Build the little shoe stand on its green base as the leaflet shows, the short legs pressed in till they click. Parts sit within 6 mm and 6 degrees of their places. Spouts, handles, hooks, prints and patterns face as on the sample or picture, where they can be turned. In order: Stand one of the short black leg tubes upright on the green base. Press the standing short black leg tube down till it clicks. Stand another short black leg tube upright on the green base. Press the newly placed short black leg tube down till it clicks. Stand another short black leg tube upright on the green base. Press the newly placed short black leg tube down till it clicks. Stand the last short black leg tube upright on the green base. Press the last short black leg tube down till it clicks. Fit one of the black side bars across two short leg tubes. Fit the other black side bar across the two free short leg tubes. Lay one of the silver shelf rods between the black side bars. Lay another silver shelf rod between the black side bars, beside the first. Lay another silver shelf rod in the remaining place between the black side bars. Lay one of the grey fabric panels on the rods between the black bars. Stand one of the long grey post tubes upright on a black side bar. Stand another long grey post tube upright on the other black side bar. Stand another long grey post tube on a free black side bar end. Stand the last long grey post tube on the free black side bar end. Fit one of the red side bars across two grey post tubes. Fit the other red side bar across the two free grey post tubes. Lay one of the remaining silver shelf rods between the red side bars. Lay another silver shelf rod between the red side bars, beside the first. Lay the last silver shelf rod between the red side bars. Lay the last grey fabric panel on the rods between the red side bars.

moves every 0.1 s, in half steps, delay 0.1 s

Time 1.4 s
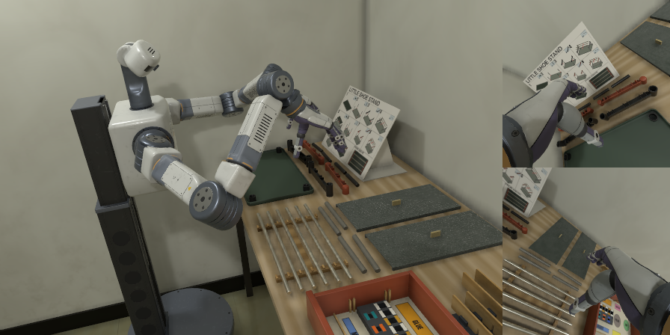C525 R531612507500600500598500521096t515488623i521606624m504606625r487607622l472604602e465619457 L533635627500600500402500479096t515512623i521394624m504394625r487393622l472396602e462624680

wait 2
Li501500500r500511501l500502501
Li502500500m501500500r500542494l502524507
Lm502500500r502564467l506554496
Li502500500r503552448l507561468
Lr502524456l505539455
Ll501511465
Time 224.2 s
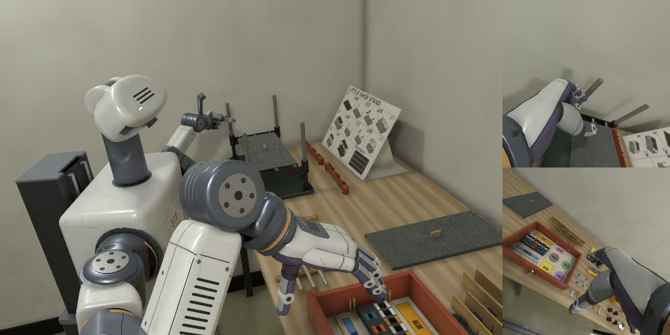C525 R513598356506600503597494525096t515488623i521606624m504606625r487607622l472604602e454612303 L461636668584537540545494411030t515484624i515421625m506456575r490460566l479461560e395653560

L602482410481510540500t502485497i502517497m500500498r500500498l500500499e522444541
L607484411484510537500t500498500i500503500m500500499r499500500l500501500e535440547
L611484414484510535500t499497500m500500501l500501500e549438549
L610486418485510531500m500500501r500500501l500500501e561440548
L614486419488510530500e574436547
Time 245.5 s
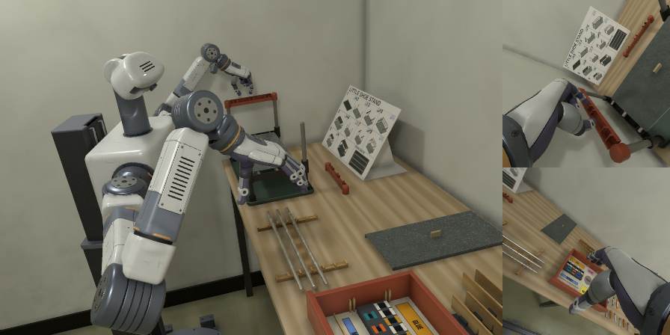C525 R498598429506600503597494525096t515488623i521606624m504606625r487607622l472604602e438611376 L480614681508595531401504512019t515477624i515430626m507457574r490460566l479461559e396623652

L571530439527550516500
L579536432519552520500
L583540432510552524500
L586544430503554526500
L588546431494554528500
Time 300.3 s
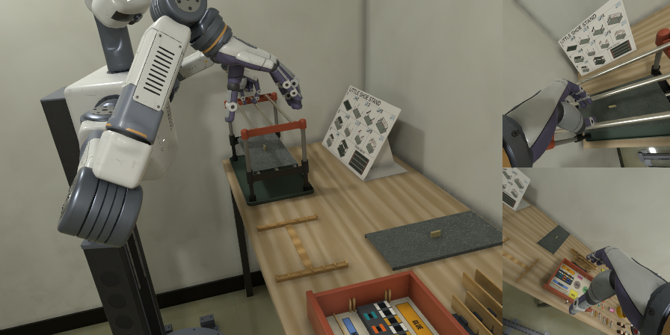C525 R498555429506600503597494525096t515488623i521606624m504606625r487607622l472604602e438569377 L487610641494600495417492445025t515473625i524433625m507433625r490460566l479461559e394586650

L552492537502448492500e563474519
L544494535504452493500
L529496529504460493500
L517498521504468493500
L505500512504482495500
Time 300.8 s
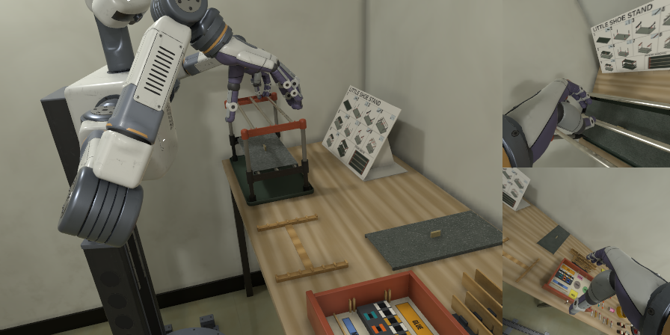C525 R498555429506600503597494525096t515488623i521606624m504606625r487607622l472604602e438569377 L498609650502600496445498416025t515473625i524433625m507433625r490460566l479461559e405580654

hold
hold
L500500500500500500500
hold
B501497497
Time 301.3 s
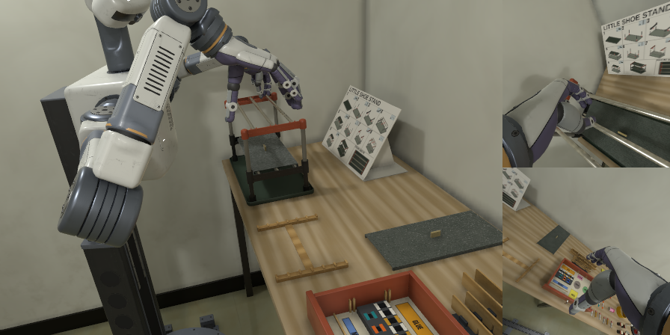C525 R498555429506600503597494525096t515488623i521606624m504606625r487607622l472604602e438569377 L498609651504600498450500414025t515473625i524433625m507433625r490460566l479461559e405580654

B503490489
B505479478
B509467466
B513457455
B517449446
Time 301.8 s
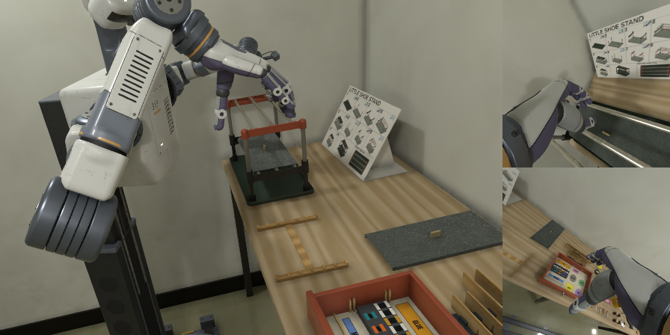C525 R493555413506600502598494518096t515488623i521606624m504606625r487607622l472604602e432569367 L510609634504600497443499418025t515473625i524433625m507433625r490460566l479461559e415580645

B521444440
B525440436
B528439433
B531441433
B533445435
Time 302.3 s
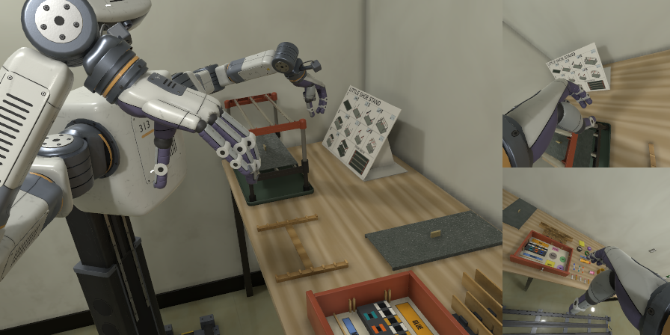C525 R477555361506600501600494495096t515488623i521606624m504606625r487607622l472604602e407569332 L543609573503600496426500433025t515473625i524433625m507433625r490460566l479461559e452580608

B533450440
B531458448
B528467456
B521476466
B514484477
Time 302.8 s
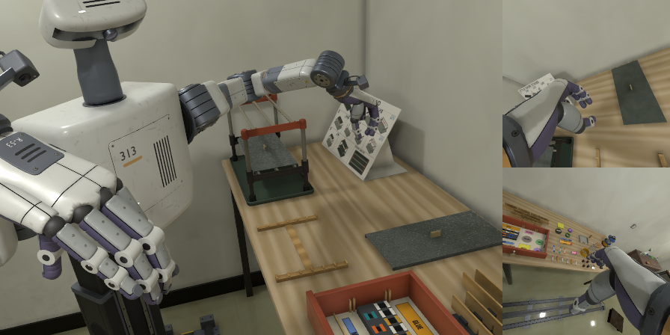C525 R460556322506600500597494475096t515488623i521606624m504606625r487607622l472604602e384569306 L567608516502600497414500448025t515473625i524433625m507433625r490460566l479461559e485579567

B507493489
hold
hold
L500502506498500499500
hold
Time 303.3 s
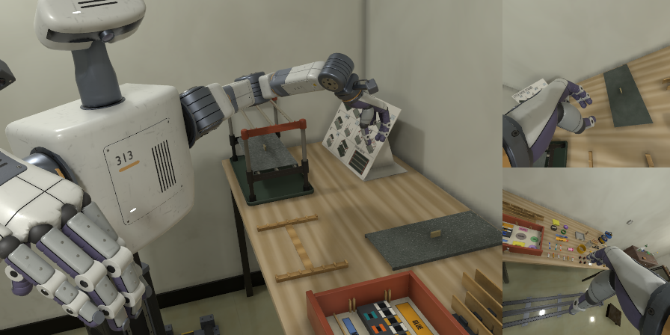C525 R457555318506600500596494473096t515488623i521606624m504606625r487607622l472604602e379569302 L569609509502600496413500451025t515473625i524433625m507433625r490460566l479461559e491580558

hold
hold
hold
hold
L518510501503488503500
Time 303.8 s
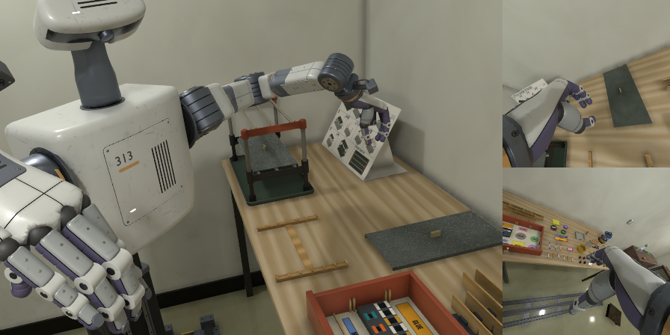C525 R457555318506600500596494473096t515488623i521606624m504606625r487607622l472604602e379569302 L569609509502600496413500451025t515473625i524433625m507433625r490460566l479461559e490580558

L538520496507476504500
L563542488509462505500
L580562487512454503500
L590582490510448501500
L593596493509444498500
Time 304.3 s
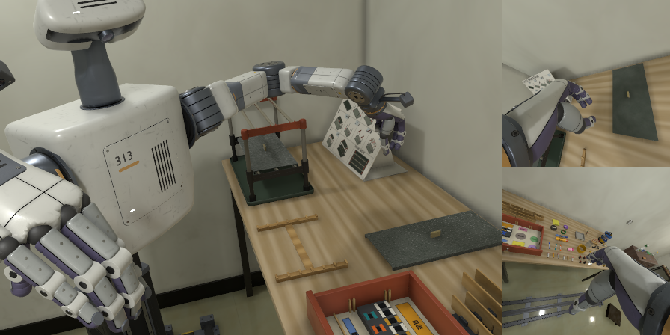C525 R457555317506600500596494473096t515488623i521606624m504606625r487607622l472604602e379569302 L585620507499600503433502426025t515473625i524433625m507433625r490460566l479461559e510569548

L589606493508442494500
L583610492505444489500e598488392
L574614494502444486500
L568616496498444483500
L557622497497444481500
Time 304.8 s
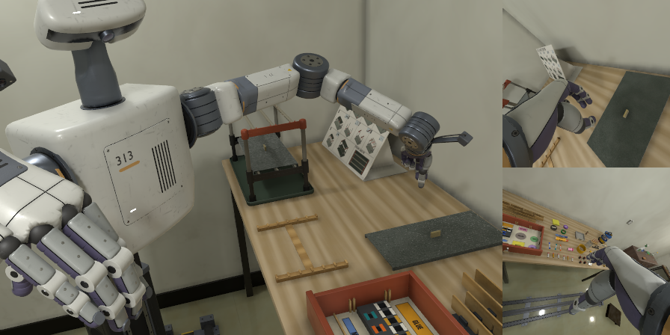C525 R457555317506600500596494473096t515488623i521606624m504606625r487607622l472604602e379569302 L605648506505600507476508403025t515473625i524433625m507433625r490460566l479461559e533569522

L549620497493446479500
L538610498491450481500
L527596501491458481500
L514578502492466485500
L506556502493476488500
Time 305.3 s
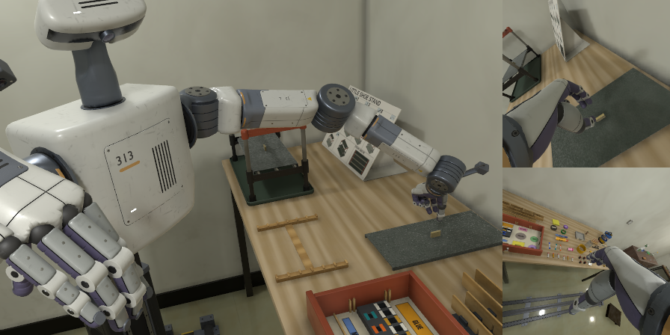C525 R457555318506600500596494473096t515488623i521606624m504606625r487607622l472604602e379569302 L613672506517598505513503401025t515473625i524433625m507433625r490460566l479461559e541583503

L502532501
L502512501499496498500
hold
hold
hold
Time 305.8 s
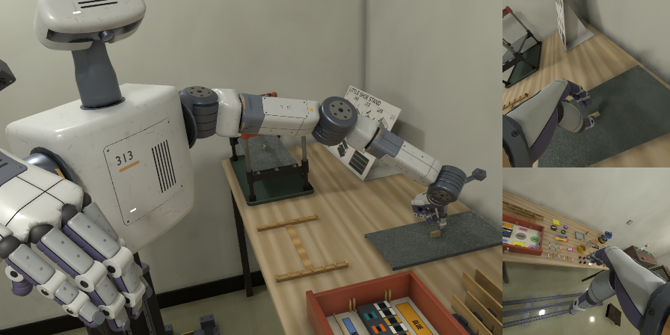C525 R457555318506600500596494473096t515488623i521606624m504606625r487607622l472604602e379569302 L614678506520598504522500402025t515473625i524433625m507433625r490460566l479461559e541590498

L500514500
L501528498
L501538498
L500534500
L500526500
L500518500
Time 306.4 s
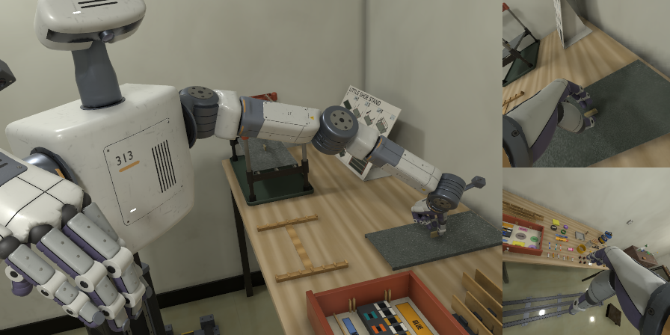C525 R457555318506600500596494473096t515488623i521606624m504606625r487607622l472604602e379569302 L614684506520598504522500402025t515473625i524433625m507433625r490460566l479461559e540595493

hold
hold
L501500498
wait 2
Lt500494500i500505500m500505500
hold
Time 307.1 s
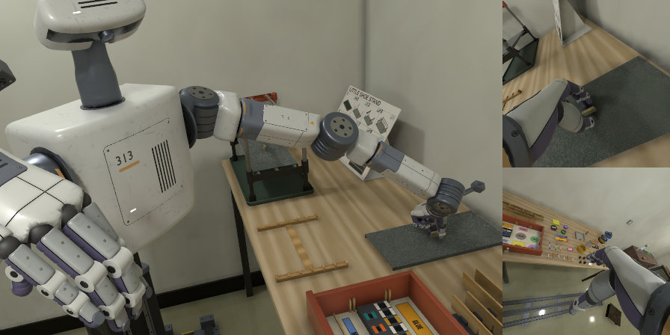C525 R457555318506600500596494473096t515488623i521606624m504606625r487607622l472604602e379569302 L614686506520598504521500402024t515473625i524433625m507434625r490460566l479461559e539598491

Lt500494500i500505500m500506500
Lt500494500i500506500m500506500
Lt500495500i500505500m500506500
Lt500495500i499506500m500506500
Lt500495500i499506500m500506500
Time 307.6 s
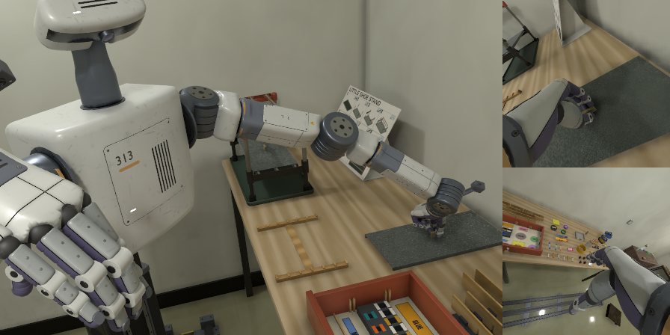C525 R457555318506600500596494473096t515488623i521606624m504606625r487607622l472604602e379569302 L614686506520598504521500402006t515464625i524442626m507443626r490460566l479461559e539598491

Lt500494500i500506500m500501500
Lt501489496i499505498m499506497
Lt504468484i496515493m498516491r500500497l500500498
Lt507453468i494524486m497525484
Lt509450462i494527484m497527481r500500497l501500497
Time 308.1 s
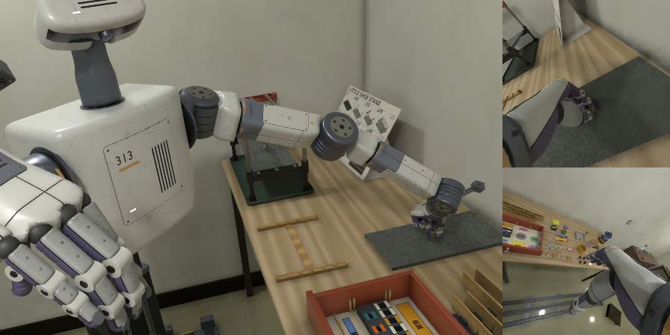C525 R457555318506600500596494473096t515488623i521606624m504606625r487607622l472604602e379569302 L614686506520598504521500402000t515460624i523445626m506445626r490460565l479461558e539598491

L500494500t509450463i494528484m497527481r500500497
L499484502r500500497l501499498
L499472502499498498500r500500497l500500498
L497466503500496494500r500500497l500500498
L492454508497492487500
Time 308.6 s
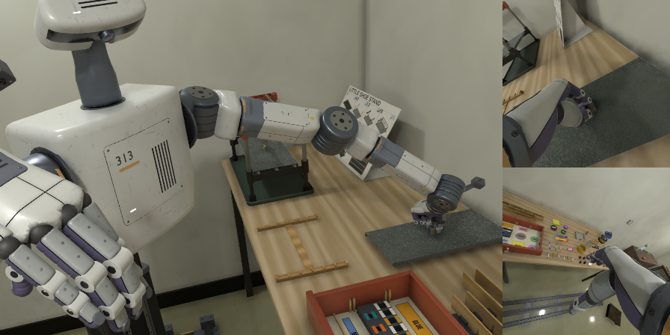C525 R457555318506600500596494473096t515488623i521606624m504606625r487607622l472604602e379569302 L614683506521598504522500402000t516459624i524446625m507446625r490460560l479460555e540595494

L482444520495486482500r500499497l500499498
L470428535492480477500
L459418545490478475500
L452412553490478476500r499499499l500499498
L447412558489480480500
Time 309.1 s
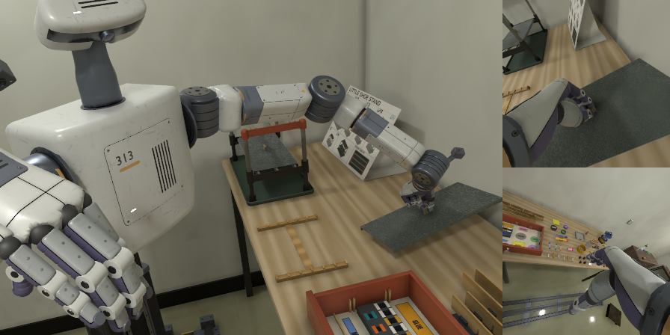C525 R457555318506600500596494473096t515488623i521606624m504606625r487607622l472604602e379569302 L607664514539592504536488408000t515460624i524446625m507446625r490459557l478459552e534577521

L446414560488480482500
L444418561490482485500r500498499
L443420565489482487500
L442422567489482489500
L439426570489480489500
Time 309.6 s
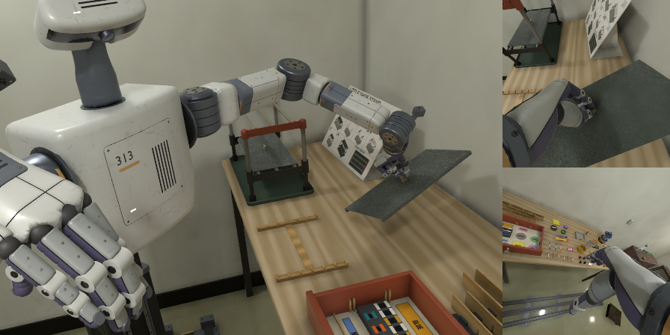C525 R457555318506600500596494473096t515488623i521606624m504606625r487607622l472604602e379569302 L595645528550587503547476415000t515460624i524446625m507446625r490457556l478458551e519571541

L439430570490482491500
L439432570490482491500e408512554
L439432570489482493500e410518548
L436436574489482495500e408522541
L434438575490482497500e412520534
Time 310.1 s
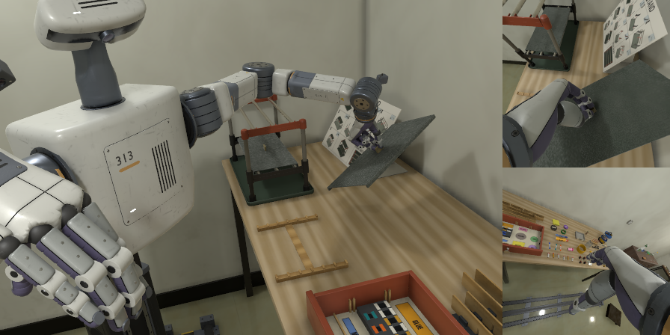C525 R457555318506600500596494473096t515488623i521606624m504606625r487607622l472604602e379569302 L580627546556583504557464426000t515460624i524446625m507446625r490457556l478458551e496572557

L434442575490482497500e423520524
L431444578490480499500e424516521
L433446579490480499500e424494519
L430448580489480501500e429466516
L430450580491480502500e430448514
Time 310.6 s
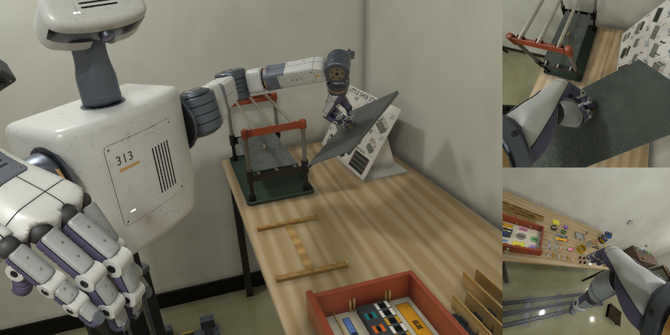C525 R457555318506600500596494473096t515488623i521606624m504606625r487607622l472604602e379569302 L562614565557582505567457440000t515460624i524446625m507446625r490457556l478458551e476576563

L428454580491480504500e432436506
L428458580492482506500e439432502
L427460584492480506500e445432497
L427464584492480506500e450444494
L427468584492478508500
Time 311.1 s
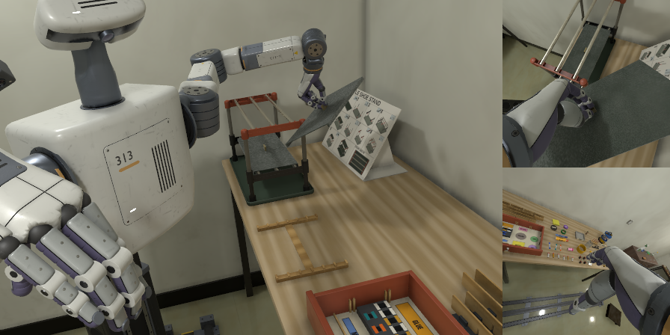C525 R457555318506600500596494473096t515488623i521606624m504606625r487607622l472604602e379569302 L542602587552585508579456457000t515460624i524446625m507446625r490457556l478458551e457558564

L425472585493478511500
L425476585492478512500e479462492
L425480585494478515500e488458490
L425484585496476515500e498468493
L425490585495474517500e508470492
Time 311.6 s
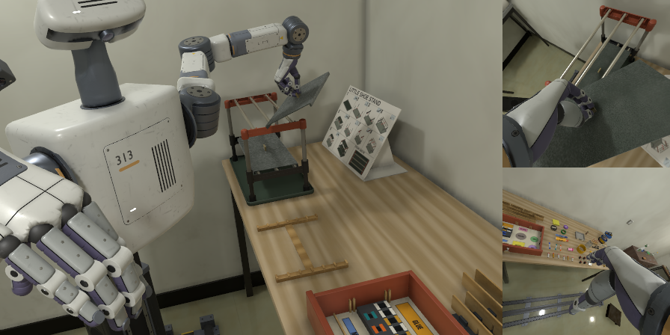C525 R457555318506600500596494473096t515488623i521606624m504606625r487607622l472604602e379569302 L525597606542590511589462474000t515460624i524446625m507446625r490457556l478458551e452551562

L425496585497474518500e521468493
L425504585499474520500
L425510585500472523500
L430520580499470525500
L438530574501470527500
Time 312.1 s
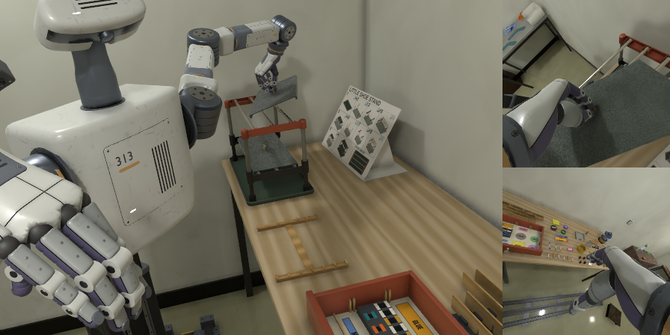C525 R457555318506600500596494473096t515488623i521606624m504606625r487607622l472604602e379569302 L505597627523596516597477497000t515460624i524446625m507446625r490457556l478458551e458546561

L451536559503472528500
L463538544503476526500
L478536527504480522500
L490532514503484518500
L496522505503490511500
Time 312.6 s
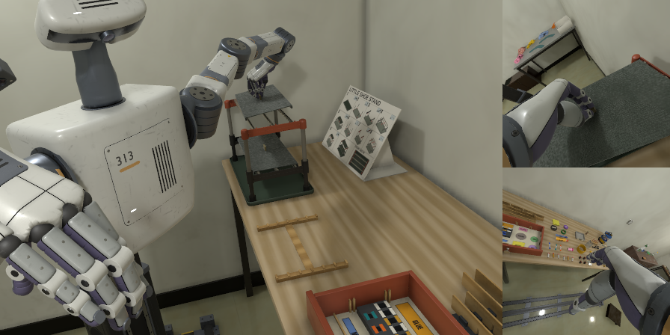C525 R457555318506600500596494473096t515488623i521606624m504606625r487607622l472604602e379569302 L494606639500598520598497518000t515460624i524446625m507446625r490457556l478458551e478555561

Lt509451464i492529483m497527482
L500502500
hold
hold
L501508502500498506500
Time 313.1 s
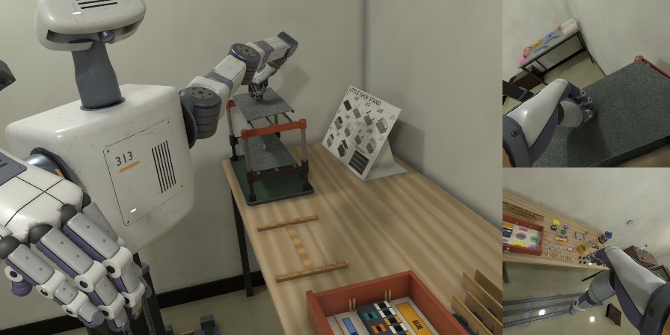C525 R457555318506600500596494473096t515488623i521606624m504606625r487607622l472604602e379569302 L493608639496598520598500520000t515460624i524446625m506446625r490457556l478458551e484560560

L504508501500498508500e573548477
L509504498e557536480
hold
hold
hold
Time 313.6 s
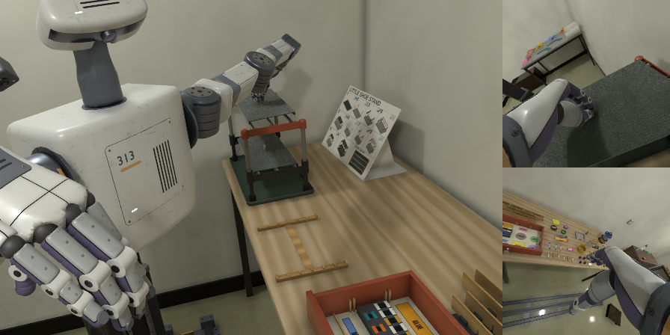C525 R457555318506600500596494473096t515488623i521606624m504606625r487607622l472604602e379569302 L494609640492598520598503521000t515460624i524446625m506446625r490457556l478458551e494567557

L498498499
hold
hold
hold
hold
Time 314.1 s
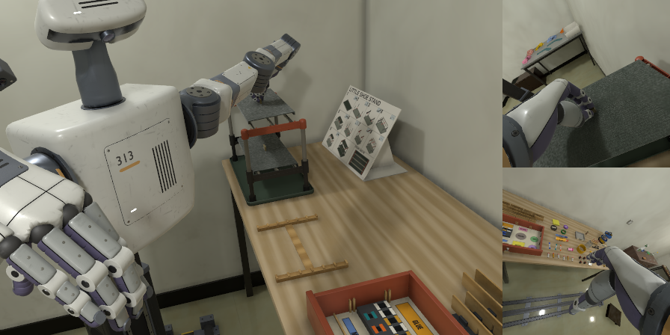C525 R457555318506600500596494473096t515488623i521606624m504606625r487607622l472604602e379569302 L494609639492598520598503521000t515460624i524446625m506446625r490457556l478458551e494567557

hold
hold
L501500498501500502500
L501502498
hold
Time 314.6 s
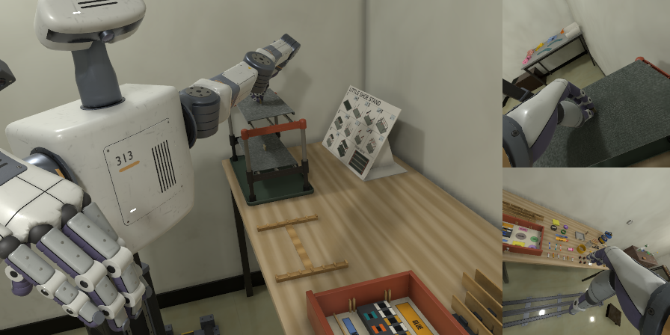C525 R457555318506600500596494473096t515488623i521606624m504606625r487607622l472604602e379569302 L494609639491597520598504521000t515460624i524446625m506446625r490457556l478458551e494567557

L500500500e496498501
L500498500500500500500
L498498499
hold
hold
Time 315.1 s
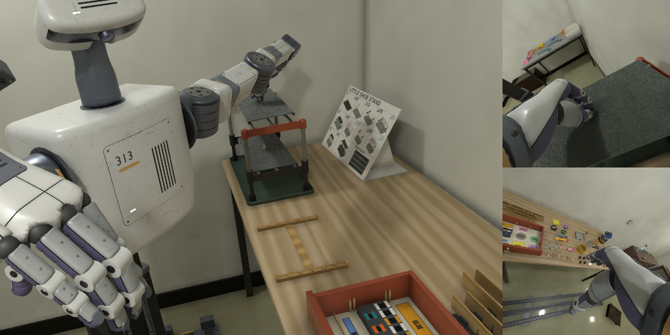C525 R457555318506600500596494473096t515488623i521606624m504606625r487607622l472604602e379569302 L494609639491597520598504522000t515460624i524446625m506446625r490457556l478458551e494567557

hold
Le510506494
L501500498 B499501500
hold
hold
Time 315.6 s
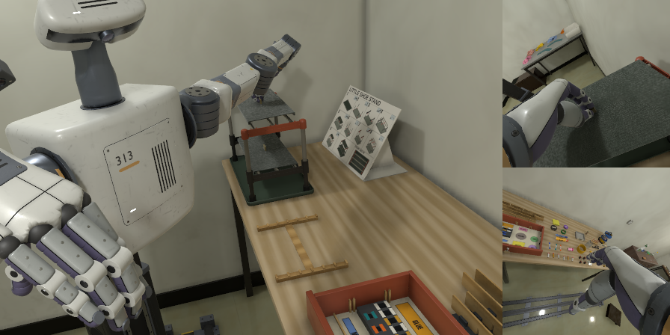C525 R457555318506600500596494473096t515488623i521606624m504606625r487607622l472604602e379569302 L494609639491597521598504522000t515460624i524446625m506446625r490457556l478458551e496568557

hold
L501498498
hold
hold
hold
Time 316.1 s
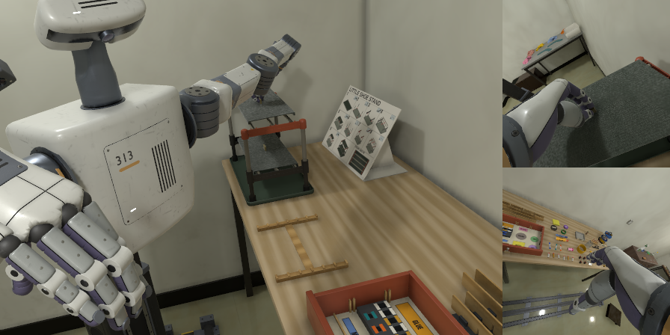C525 R457555318506600500596494473096t515488623i521606624m504606625r487607622l472604602e379569302 L494609639491597520598504521000t515460624i524446625m506446625r490457556l478458551e496568557

hold
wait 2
Li492530482
L500500500
L501502498e455472521
L503494488e412448534
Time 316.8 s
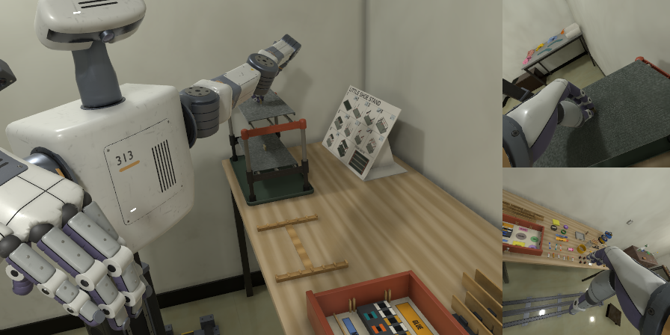C525 R457555318506600500596494473096t515488623i521606624m504606625r487607622l472604602e379569302 L494610639491598520598504521000t515460624i524446625m506446625r490457556l478458551e494567558

L501484482499500502500e414450526
L502482478e444466514
L505488468e456466511
L509490461499500502500e457460507
L510490457499500504500e464460503
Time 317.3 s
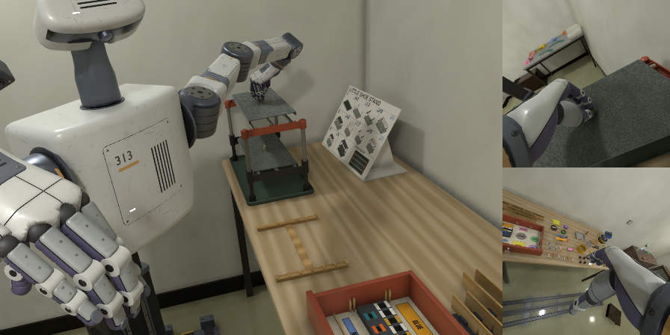C525 R457555318506600500596494473096t515488623i521606624m504606625r487607622l472604602e379570302 L495606633490597520597506521000t515460624i524446625m506446625r490457556l478458551e478556562

L506492464e479464500
L502496478498500501500
L500498492
hold
hold
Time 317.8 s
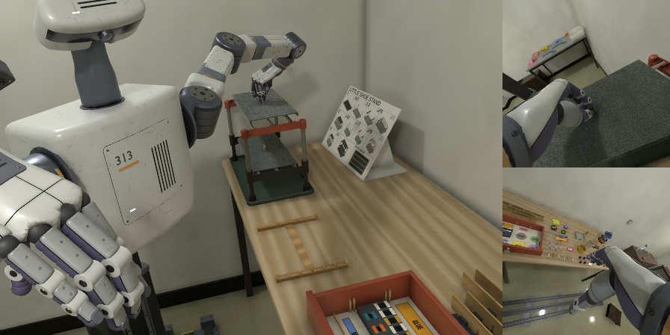C525 R457555318506600500596494473096t515488623i521606624m504606625r487607622l472604602e379569302 L496605628488597520597508521000t515460624i524446625m506446625r490457556l478458551e475551562

hold
hold
B499501500
B493506500
B484516501
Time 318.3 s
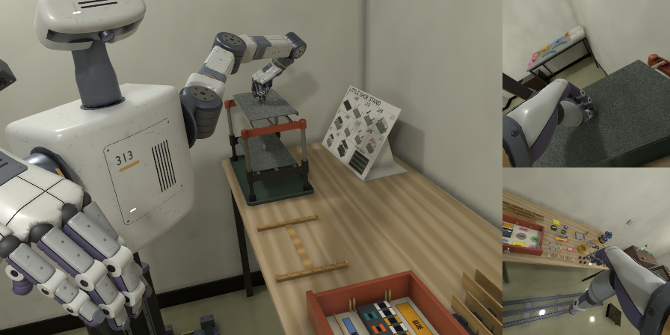C525 R457555318506600500596494473096t515488623i521606624m504606625r487607622l472604602e379569302 L496605628488597519597508521000t515460624i524446625m506446625r490457556l478458551e475551562

B477523501
B477522501
B487513501
hold
hold
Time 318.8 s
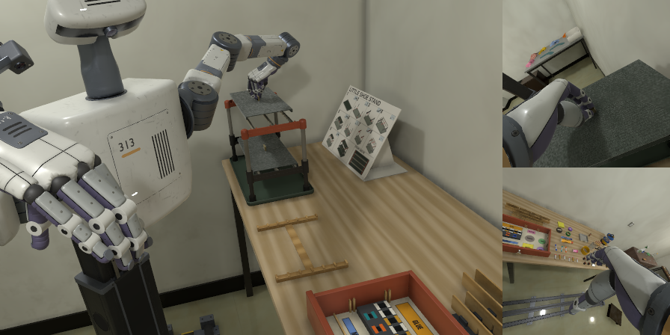C525 R454554334507600499596493473096t515488623i521606624m504606625r487607622l472604602e377569315 L492607644488598518597507522000t515460624i524446625m506446625r490457556l478458551e472551574

hold
hold
hold
hold
hold
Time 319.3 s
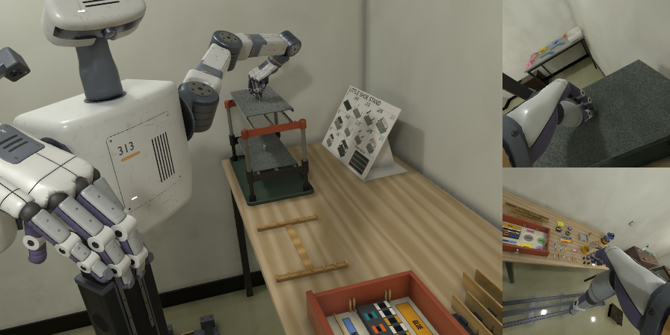C525 R454555331506600500596494473096t515488623i521606624m504606625r487607622l472604602e377569314 L493606641488597519597507522000t515460624i524446625m506446625r490457556l478458551e472551574

hold
hold
hold
L501518502
L505536505e511504497
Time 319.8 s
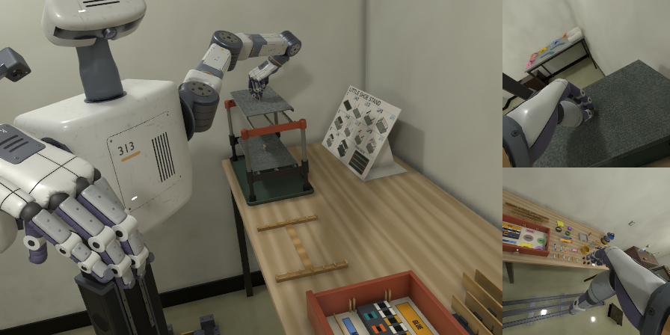C525 R454555330506600500596494473096t515488623i521606624m504606625r487607622l472604602e377569314 L493606640488597519597507522000t515460624i524446625m506446625r490457556l478458551e472552574

L508538502e516502496
L502526499e509500496
L501518496e507498496
L499516498e504498495
L498514501
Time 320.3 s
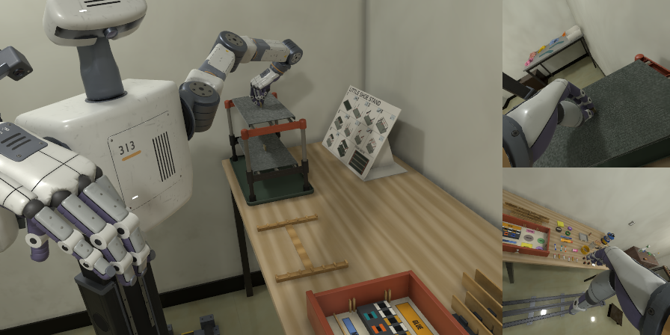C525 R454555330506600500596494473096t515488623i521606624m504606625r487607622l472604602e377569314 L494613640488597519597507522000t515460624i524446625m506446625r490457556l478458551e475552573

L499512502
L502508501
hold
hold
hold
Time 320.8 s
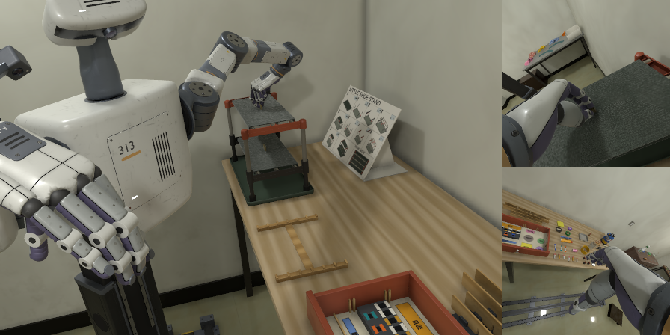C525 R454555330506600500596494473096t515488623i521606624m504606625r487607622l472604602e377569314 L494615640488597519597508522000t515460624i524446625m506446625r490457556l478458551e475553573

hold
Lt509452465i492531481
Lt504472486i496517492m499514492
L500500500t500499500i500500501m500501500
L499498502t500502500i499498500m499498500
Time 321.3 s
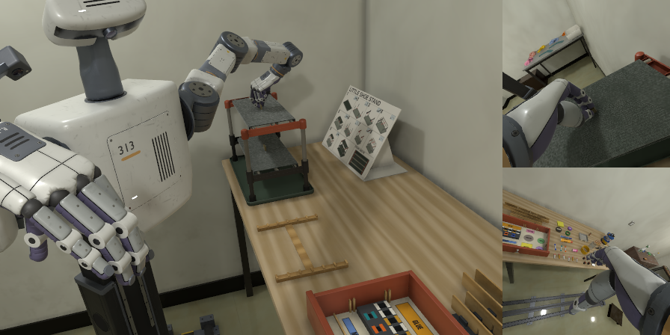C525 R454555330506600500596494473096t515488623i521606624m504606625r487607622l472604602e377569314 L494615640488597519597507522001t517461624i526446626m509446625r490457556l478458551e475553573

Lt499503499i498496500m498496500
L499492502t499509499i499490499m500490499r500501502l500501501
L500480500t499522498i499477498m499478499r500500504l501503503
L498472499t499527500i499473500m499474500r500501504l501502505
L496472499502500499500t500520500i500481500m499481500r500503504
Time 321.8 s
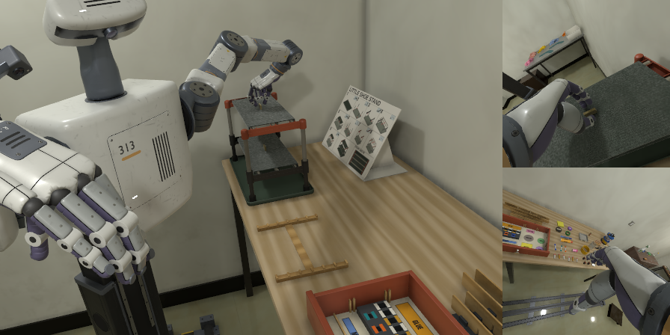C525 R455555330506600500596494473096t515488623i521606624m504606625r487607622l472604602e377569314 L494612640488597519597508522042t515481624i524424625m506424625r490458559l479461554e475551573

L490478506509500498500t500510501r500502504l500500502
L482488512516500496500r500501505l500500502
L466492524524500494500
L451490534533498493500r500500502l500500502
L443478542533498493500r500500501
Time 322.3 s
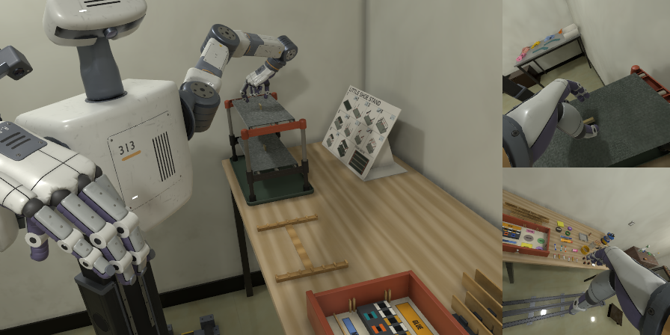C525 R455555330506600500596494473096t515488623i521606624m504606625r487607622l472604602e377569314 L489608644491595531597502522061t515491625i524416625m506415625r490460565l478461557e469547573

L448460544520498495500r500500501l501500502
L471452536500500500500
L504456516478502504500
L525470499465502507500
L529484493464502509500
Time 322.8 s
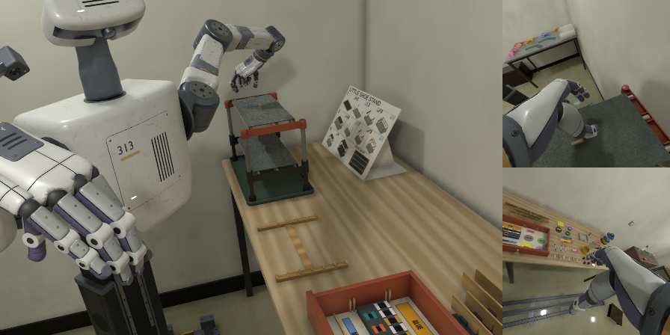C525 R454555330506600500596494473096t515488623i521606624m504606625r487607622l472604602e377569314 L482599651492594534597500523061t515491625i524416625m506415625r490460566l479461559e465543572

L518492495473502507500
L507498496
hold
hold
hold
